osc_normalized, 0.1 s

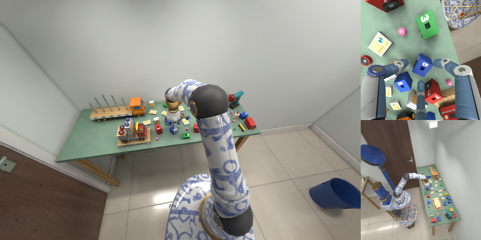R 506 226 63, 1 0 -100, -69 72 0, 60, tips 0 -38 147, 33 19 146, -33 19 146. Base. Camera 18 156 683, 66 4 -75, 6 -100 0

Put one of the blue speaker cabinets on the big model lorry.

[-0.003, 0.000, -0.036, 0.000, 0.000, 0.000, 0.17, 0.000, 0.014, 0.000, -0.012, -0.002, 0.000, 0.006, -0.008, 0.000, 0.000, 0.000, 0.000]
